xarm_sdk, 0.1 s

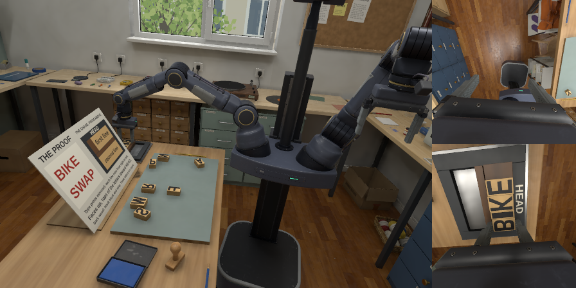R 129 -780 40, 0 0 -100, 22 -97 0, 49. L 443 219 415, 0 0 -100, 0 -100 0, 110. Base. Camera 1176 -52 667, -87 -21 -45, -28 96 8
right.set_servo_cartesian([129.3, -780.3, 40.0, -180.0, 0.1, 12.9])
right.set_gripper_position(381)
left.set_servo_cartesian([443.1, 218.7, 414.5, -179.9, 0.1, 0.0])
left.set_gripper_position(850)
base.move(0.0, 0.0, 0.0)

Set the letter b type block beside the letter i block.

right.set_servo_cartesian([129.3, -780.1, 40.0, -180.1, 0.1, 12.9])
right.set_gripper_position(497)
left.set_servo_cartesian([443.1, 218.7, 414.5, -180.0, 0.1, 0.0])
